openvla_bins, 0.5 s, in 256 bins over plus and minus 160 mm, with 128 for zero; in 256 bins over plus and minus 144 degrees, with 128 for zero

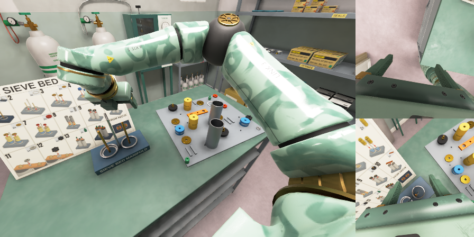R -194 -46 457, -3 26 97, 100 -4 5, 72. L -514 206 105, 0 76 65, 83 -36 43, 110. Base. Head -34 40. Camera 457, 0 -76 -65

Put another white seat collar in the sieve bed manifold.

197 96 184 127 122 123 168 128 128 128 128 128 128 255 128 128 128 128 128
